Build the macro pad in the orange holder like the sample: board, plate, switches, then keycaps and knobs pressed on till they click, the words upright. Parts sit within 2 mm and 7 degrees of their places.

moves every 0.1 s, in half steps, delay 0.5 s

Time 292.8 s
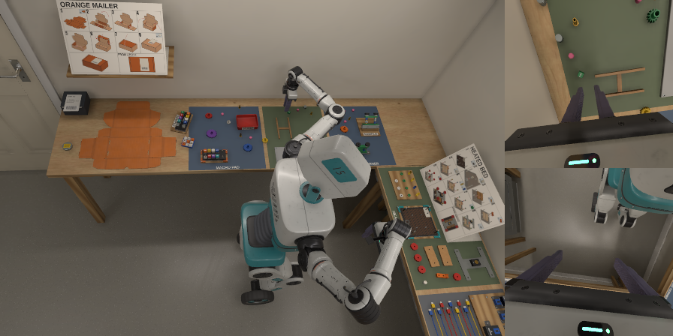C559 R653835354500600500491500600128e610766292 L590882581500600499508499400027e631820519

hold
hold
hold
hold
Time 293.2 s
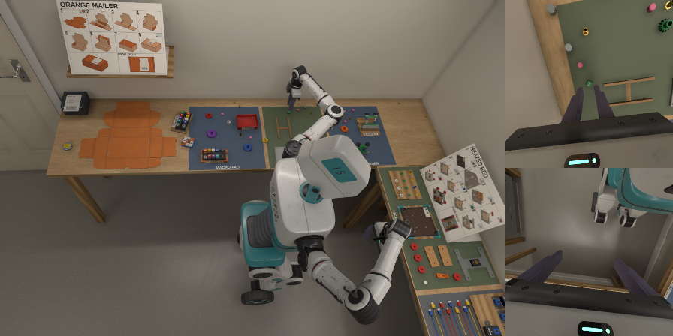C559 R653835354500600500491500600128e610766292 L593886584500600500508500400027e631821519

hold
hold
hold
L498500498
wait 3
L500502500500504500500
L500504500500510500500
L500512500500526500500
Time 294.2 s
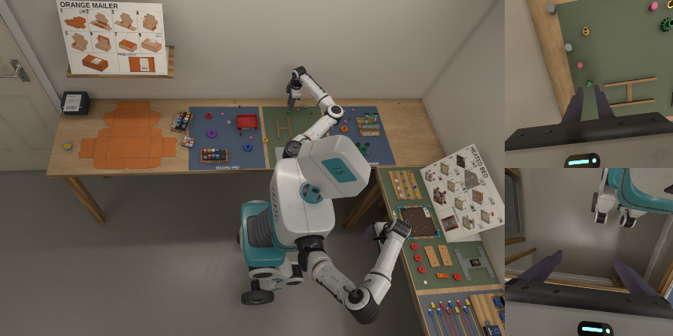C559 R653835354500600500491500600128e610766292 L593886584500600500508500400027e631821519

L502518500500542500500
L502522500500554500500
L502524500500558500500
L502524500500550500500
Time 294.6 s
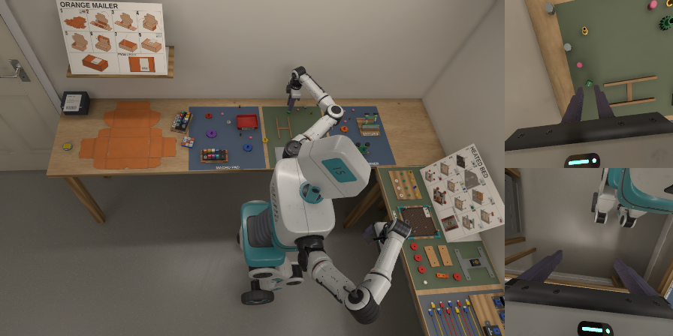C559 R653835354500600500491500600128e610766292 L593887584500600500505500400027e631821519

L502522498500536500500
L500524498500518500500e502506498
L500528500500506500500e500504500
L500522500
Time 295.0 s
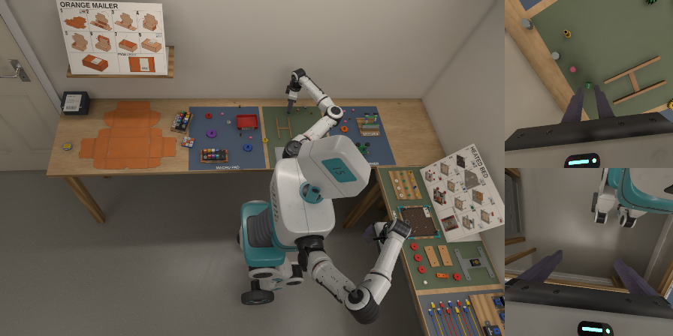C559 R653835354500600500491500600128e610766292 L593891584500600500467500405027e631824519

L500512500
L500506500
hold
hold
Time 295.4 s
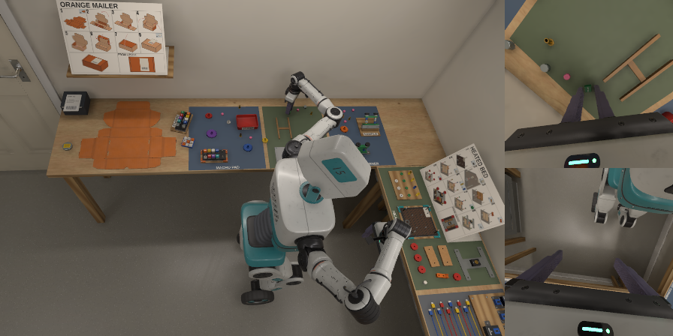C559 R653835354500600500491500600128e610767292 L593897584500600500451500413027e631825519

L500504500500500500473
hold
hold
hold
hold
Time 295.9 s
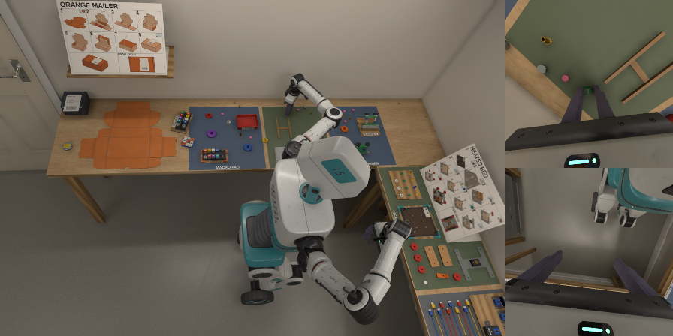C559 R653835354500600500491500600128e610767292 L593898584500600500451500413027e631826519

hold
L500502502
L500492502
L500478500
L500450498
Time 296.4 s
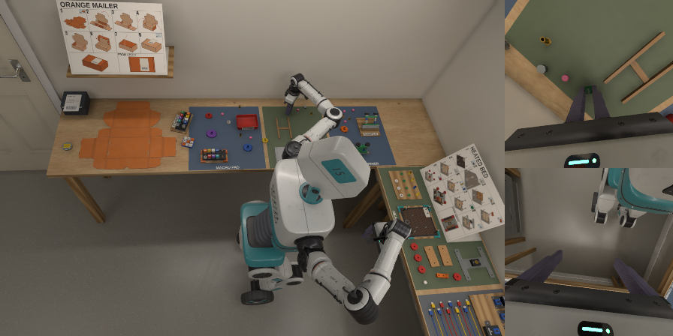C559 R653835354500600500491500600128e610767292 L593898583500600500451500413017e631826519

L495428497500498500500
L481434487500496500500
L464456472500494500500
L440478454500492500500
L421492438498490500500
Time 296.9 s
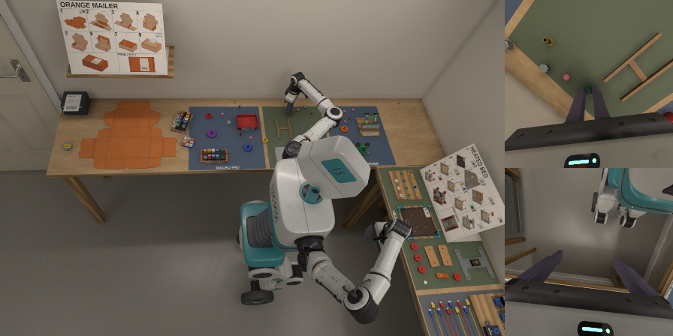C559 R653835354500600500491500600128e610767292 L593893584500600500451500413017e632824519

L407500428498486500500
L400502423498484500500
L400500421498486500500e472494524
L400500423498486500500
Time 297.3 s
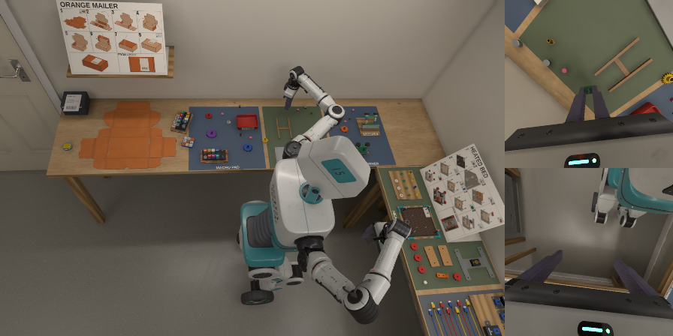C559 R653835354500600500491500600128e610767292 L585882578500600501455501411017e632820519

L400500423498486502500
L400500423498486502500
L400500423498484502500
L400500423498484500500
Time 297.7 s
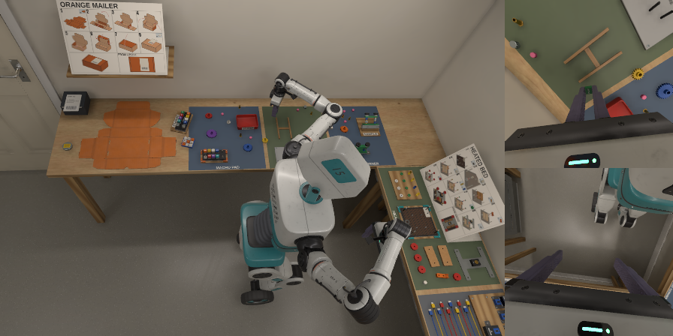C559 R653835354500600500491500600128e610767292 L564882561501600501465501406017e628819522

L400500423500486500500
L400500423500486502500
L402500423498486502500
L402500423498486500500
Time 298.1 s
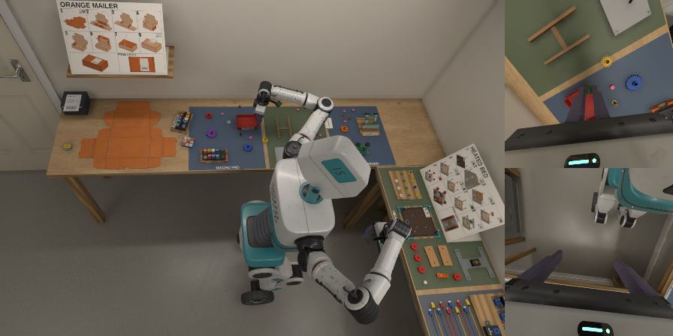C559 R653835354500600500491500600128e610767292 L542882544500600500476500403017e615819530

L400500423500486500500
L400502423500484502500
L400500425498484502500
L402500425498486502500
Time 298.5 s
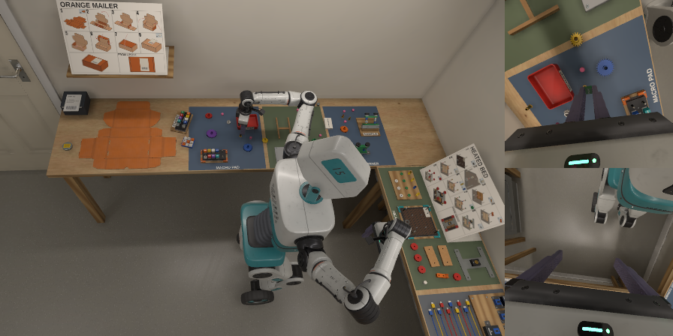C559 R653835354500600500491500600128e610767292 L520882527500600500487500401017e593820538

L405500426500486502500
L414500433500488502500
L435504449500490502500
L458510469500494502500
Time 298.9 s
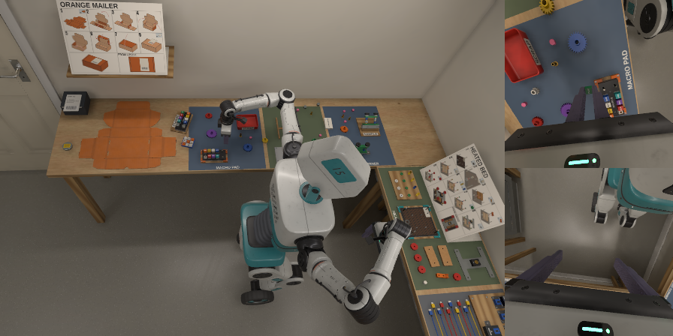C559 R653835354500600500491500600128e610767292 L498882510501600500498500400017e566823538

L479518486
L493524495
L500516500
hold
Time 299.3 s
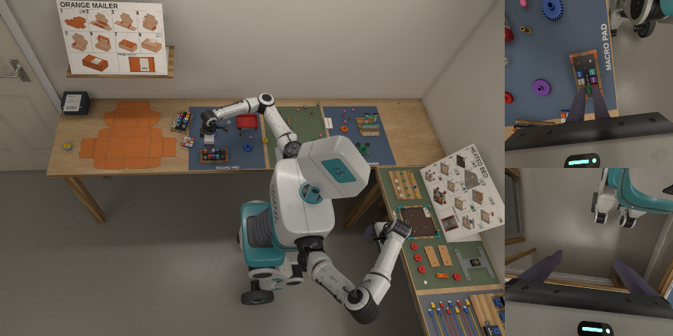C559 R653835354500600500491500600128e610767292 L479883495501600500507500400017e544825531

L500500500
hold
hold
hold
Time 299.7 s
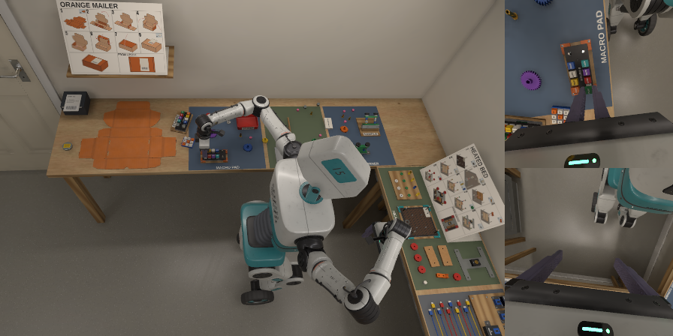C559 R653835354500600500491500600128e610767292 L477886493500600500508500400017e542826530

hold
L500504500500498500500
L498510500
L498514500
L498516498
L500516498
L502512500
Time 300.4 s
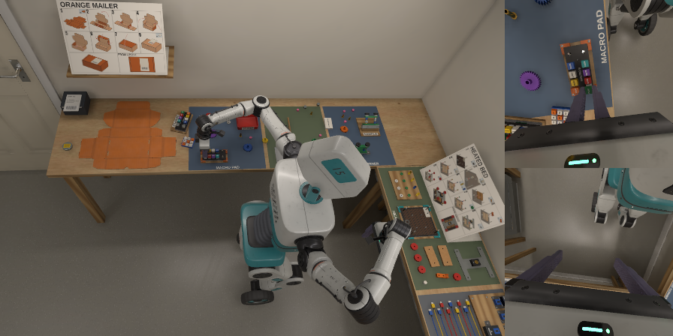C559 R653835354500600500491500600128e610767292 L477887493500600500509500400017e542826530

L500506500
L500504500
hold
hold
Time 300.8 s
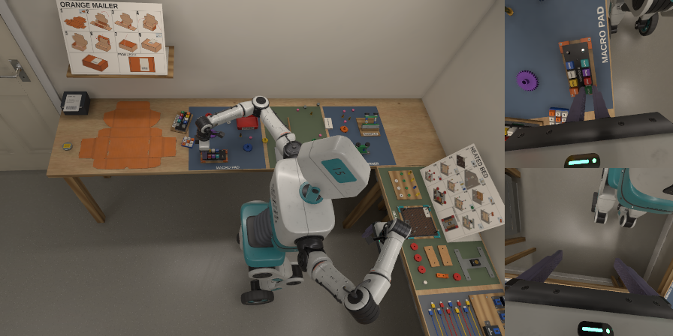C559 R653835354500600500491500600128e610767292 L476890493500600500509500400017e541827530

L500502500500500498510
L500502500500500498506
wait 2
L500496500
L502486500
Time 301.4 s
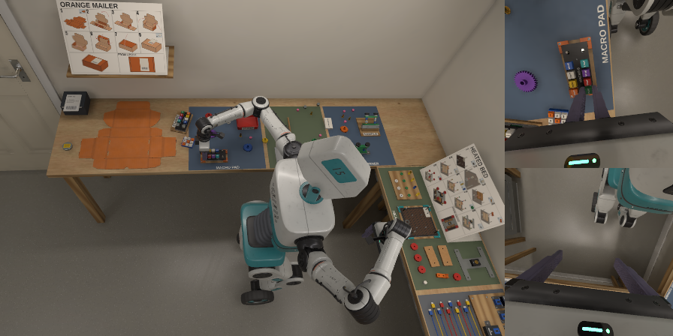C559 R653835354500600500491500600128e610767292 L476891493500600500509500400017e541827530

L504480499
L504478501
L502484502
hold
